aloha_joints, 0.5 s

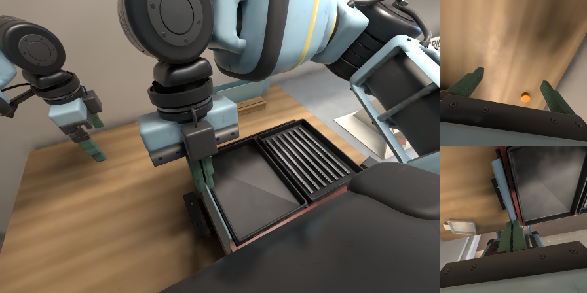R joints 128 26 -78 117 122 -98 -84, 327 -67 182, -28 0 -96, 0 -100 0, 2. L joints 127 22 -92 79 97 -93 -33, 580 112 112, 0 1 -100, 100 1 0, 110. Torso joints 382. Base. Head -25 50. Camera 193 -32 429, 58 -27 -77, -42 -91 0
[2.212, 0.387, -1.611, 1.370, 1.691, -1.615, -0.573, 1.00, 2.241, 0.447, -1.366, 2.045, 2.122, -1.719, -1.459, 0.02, 0.382, 0.000, 0.000, 0.000, -0.436, 0.876]

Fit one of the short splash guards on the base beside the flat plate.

[2.212, 0.386, -1.611, 1.370, 1.691, -1.615, -0.573, 1.00, 2.222, 0.462, -1.373, 2.055, 2.109, -1.720, -1.468, 0.00, 0.382, 0.000, 0.000, 0.000, -0.433, 0.876]
